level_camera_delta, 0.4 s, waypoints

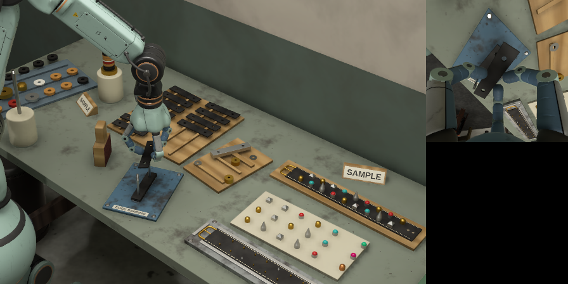R -126 1035 1389, -1 100 0, 99 1 -13, 24, tips 0 -26 134, 14 11 131, -14 11 131. Base. Camera 1133, 1 58 81, 100 -2 0

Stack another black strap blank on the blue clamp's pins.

R490502474499521500485t500505497i500497499m500497499 B500500500
